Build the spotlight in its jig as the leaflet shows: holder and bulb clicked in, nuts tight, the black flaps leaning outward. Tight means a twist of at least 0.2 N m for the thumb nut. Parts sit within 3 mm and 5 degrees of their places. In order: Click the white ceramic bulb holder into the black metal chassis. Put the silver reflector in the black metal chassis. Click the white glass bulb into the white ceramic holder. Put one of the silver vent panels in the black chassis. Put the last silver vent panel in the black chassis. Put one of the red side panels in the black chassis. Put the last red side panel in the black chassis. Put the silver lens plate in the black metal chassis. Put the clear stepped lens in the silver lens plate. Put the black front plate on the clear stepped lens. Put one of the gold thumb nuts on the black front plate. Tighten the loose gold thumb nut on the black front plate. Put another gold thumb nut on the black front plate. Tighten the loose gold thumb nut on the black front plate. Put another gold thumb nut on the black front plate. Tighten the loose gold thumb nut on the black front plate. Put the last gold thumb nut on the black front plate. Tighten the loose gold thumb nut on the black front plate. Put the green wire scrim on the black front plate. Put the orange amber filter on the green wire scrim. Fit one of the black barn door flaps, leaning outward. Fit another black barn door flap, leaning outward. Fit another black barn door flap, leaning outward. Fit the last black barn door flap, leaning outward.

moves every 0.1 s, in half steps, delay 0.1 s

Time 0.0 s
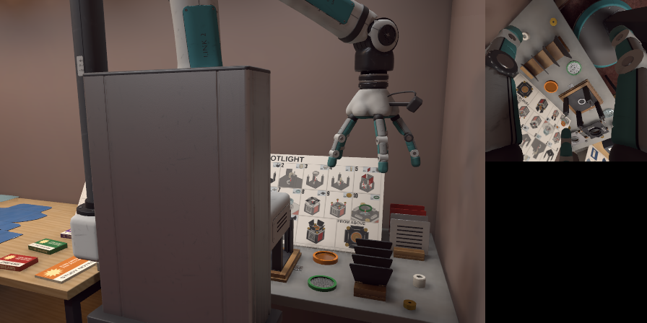C510 R568535451500600500407500536158t500410647i585472647m553573647r447573647l415472647e477436424

hold
B495498500
B483494500
B468489500
B457485500
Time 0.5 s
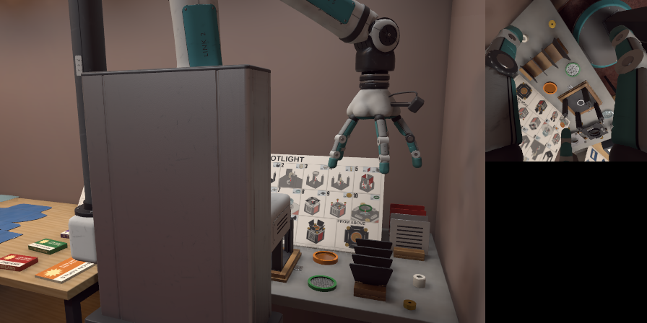C510 R568535448500600500407500536158t500410647i585472647m553573647r447573647l415472647e477436421

B454484500
B459486500
B472490501
hold
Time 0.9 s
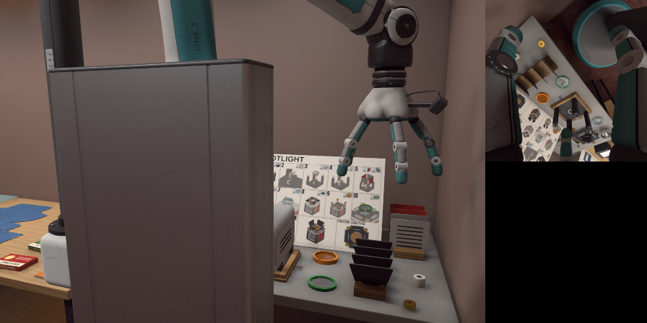C510 R567535427500600500407500536158t500410647i585472647m553573647r447573647l415472647e476436402

hold
hold
hold
hold
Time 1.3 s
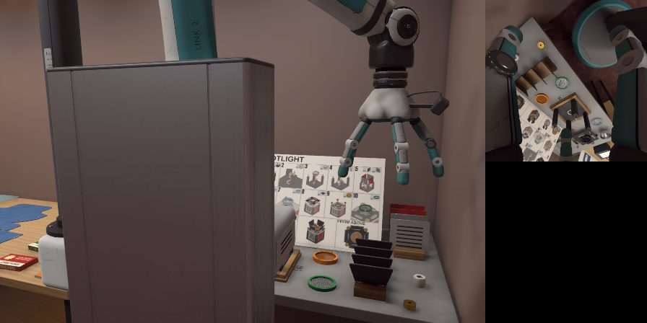C510 R567535427500600500407500536158t500410647i585472647m553573647r447573647l415472647e477436399

hold
hold
hold
R500502525500510500500t500502500i498501500m499498500r501498500l502501500
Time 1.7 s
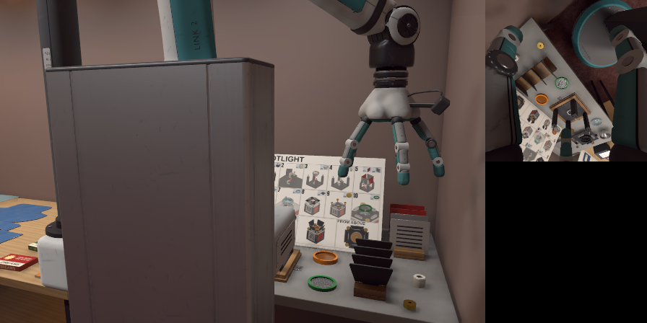C510 R567535427500600500407500536158t500410647i585472647m553573647r447573647l415472647e476436399

R501506551500522500500t500505500i495502500m497496500r503496500l505502500
R504510576500532500500t500508500i492503500m495493500r505493500l508503500
R506514592500540500500t500510500i491503500m494492500r506492500l509503500
R508514601502544499500t500510500i490503500m494492500r506492500l510503500
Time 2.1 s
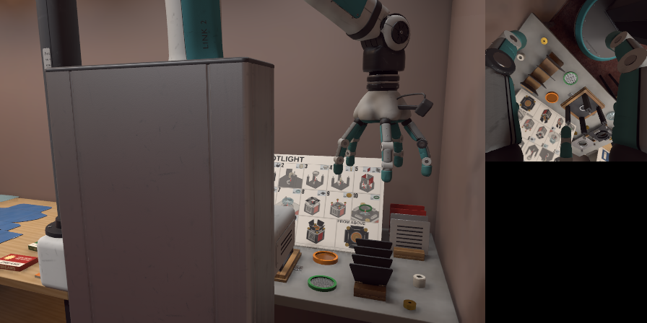C510 R567537441500600499417500556145t500419647i577475647m547565647r453565647l423475647e483436400

R513514604502546499500t500507500i490503500m494492500r506492500l510503500
R519514603502550499500t500506500i490503500m494491500r506491500l510503500
R526516599502552501500t500505500i490503500m494491500r506491500l510503500
R541518591502554501500t500506500i490503500m494491500r506491500l510503500
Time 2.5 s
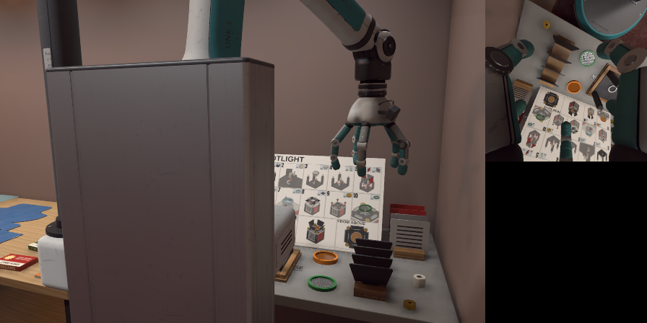C510 R570540461500600499439501579125t500427647i566478647m541556647r459556647l434479647e493436406

R553520581502556499500t500507500i490503500m493491500r507491500l510503500
R561528558502550499500t500508500i489504500m493491500r507491500l511503500
R565540534502542499500t500508500i489504500m493491500r507491500l511504500
R563562510502534499500t500509500i489504500m493491500r507491500l511504500
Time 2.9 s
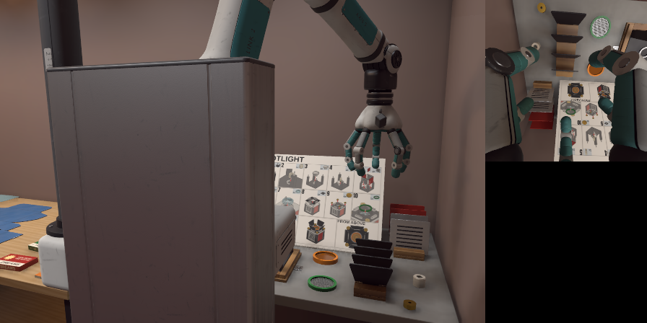C510 R582545476499600499472500596101t500436647i554483647m533546647r467546647l446482647e508439418

R555580498501526498500t500509500i489503500m493491500r507491500l511504500
R548590487501518498500t500509500i489503500m493491500r507491500l511504500
R540592481502512499500t500509500i489503500m493490500r507490500l511504500
R536594474502508499500t500510500i489504500m493490500r507490500l511503500
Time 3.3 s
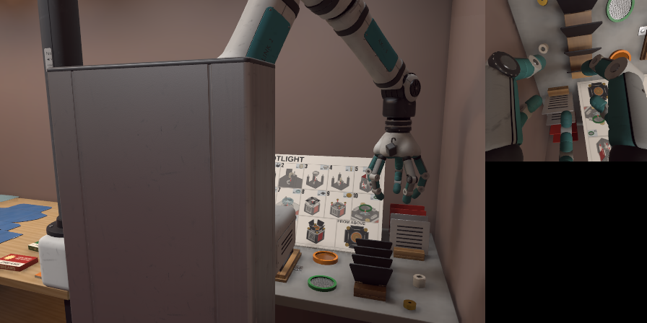C510 R593563476499600500490500599076t500447647i541486647m525535647r475535647l459487647e521445426

R532594473499506498500t500510500i489504500m493490500r507490500l511503500
R530596471499504498500t500511499i494502499m496495499r504495499l506502499
R528594472501504498500t500511499i494502499m497495499r503495499l506502499
R525592470t500511500
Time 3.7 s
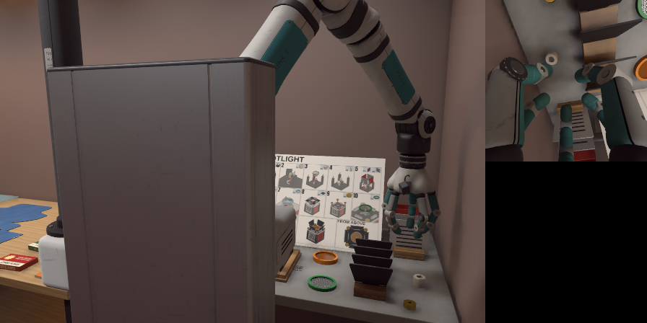C510 R601584471499600500494500600052t500460647i530490647m518525647r482525647l470490647e534453431

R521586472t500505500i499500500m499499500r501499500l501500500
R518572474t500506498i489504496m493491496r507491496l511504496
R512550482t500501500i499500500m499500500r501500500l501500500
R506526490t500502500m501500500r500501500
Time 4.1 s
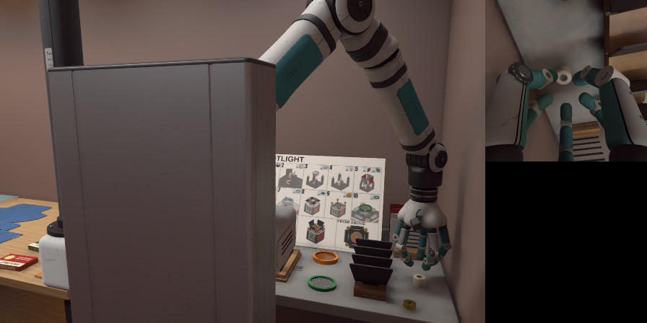C510 R605601465500600500495500600037t500470646i524492645m514520645r486520645l476492645e544462433

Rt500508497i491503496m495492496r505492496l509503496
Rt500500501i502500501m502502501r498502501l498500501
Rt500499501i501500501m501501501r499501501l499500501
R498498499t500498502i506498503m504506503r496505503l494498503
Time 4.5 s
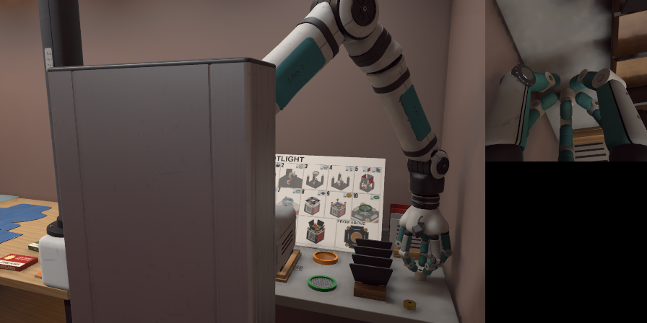C510 R606603465500600500495500600033t500473646i522493645m514518644r486519645l478493645e546464433

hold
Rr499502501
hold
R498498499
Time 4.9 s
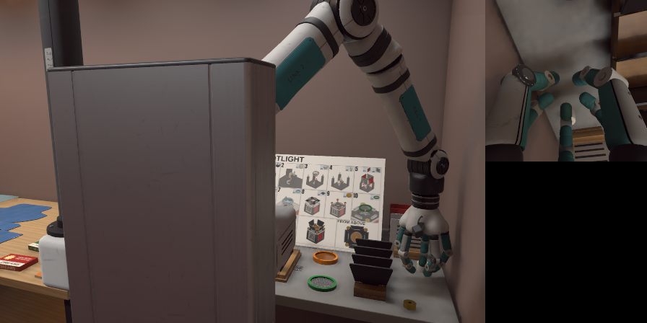C510 R606603465500600500495500600040t500472647i526492647m517523647r484522647l474492647e546464433

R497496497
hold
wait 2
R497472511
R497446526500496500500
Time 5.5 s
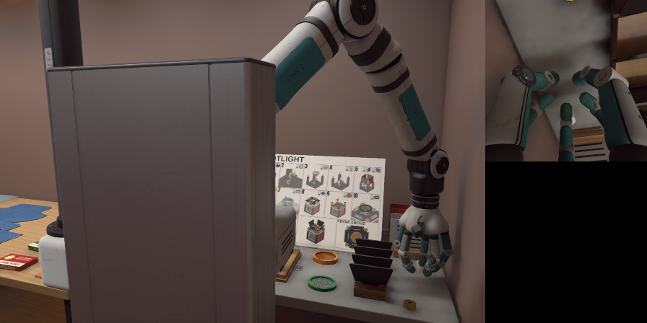C510 R606603464500600500495500600040t500472647i526492647m517523647r484523647l474492647e545463433

R501430543500484500500
R507434556500472500500
R518458566500454500500
R528492567500442500500
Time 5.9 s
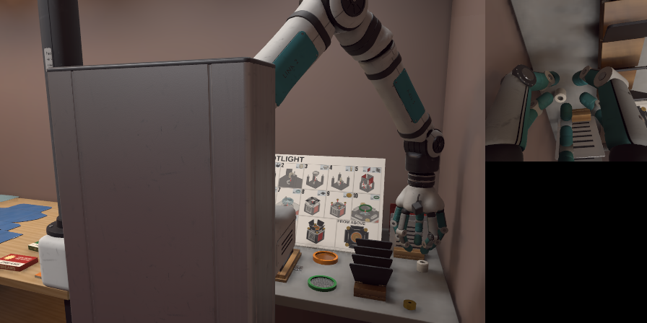C510 R606590473500600500484500599040t500472647i526492647m517523647r484523647l474492647e541460434

R537532552500446500500
R538558533500460500500
R532564510500478500500
R522552498502492499500
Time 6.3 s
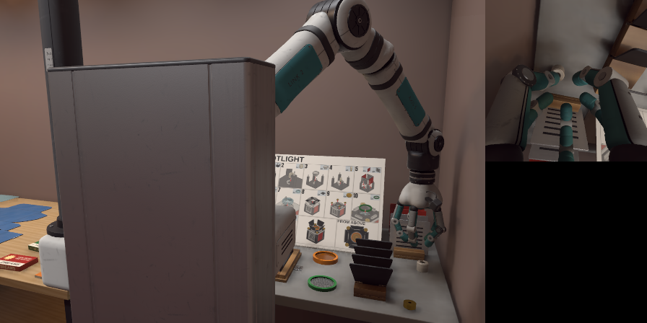C510 R614597485500600500447500585040t500472647i526492647m517523647r484523647l474492647e549472442

R511530495502498499500
hold
R498500499
R498498499
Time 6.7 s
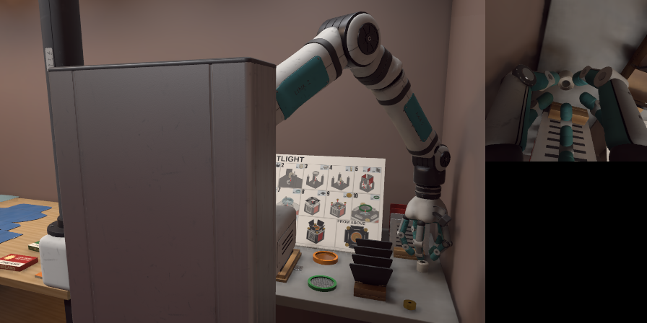C510 R617603484499600500446500584040t500472647i526492647m517523647r484523647l474492647e551475442

hold
hold
R499504498
R499512498499500498500
R499520498
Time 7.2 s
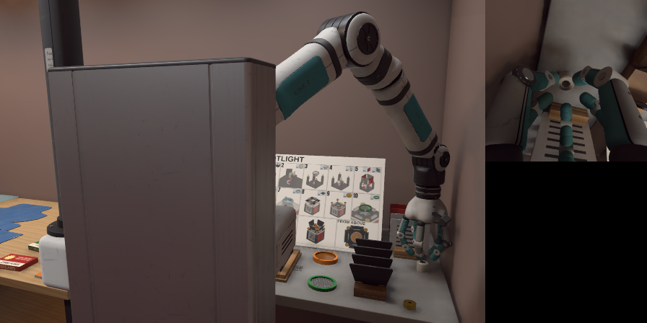C510 R617603484500600500446500584040t500472647i526492647m517523647r484523647l474492647e551475442

R498526499
R498528499
R498526499
R498518499
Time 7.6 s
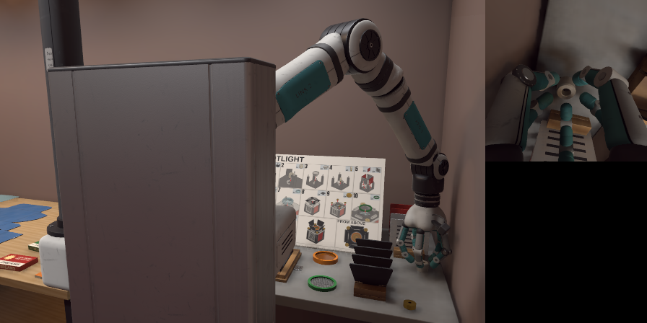C510 R617609484500600500446500584040t500472647i526492647m517523647r484523647l474492647e552478444

R498514499
R500510500
R500508500
hold
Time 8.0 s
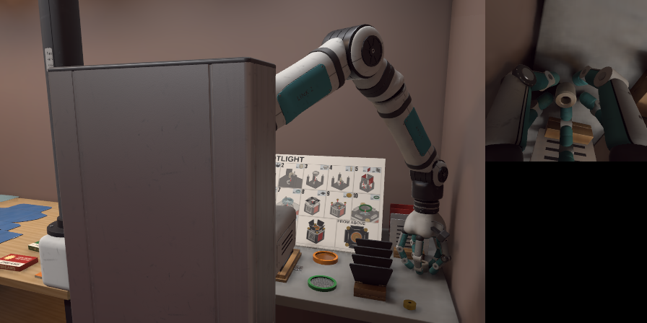C510 R617613484500600500446500584040t500472647i526492647m517523646r484523647l474492647e554481444

Rr499500500
Ri501500500l499500500
hold
R498502499
R498492499
R498482499
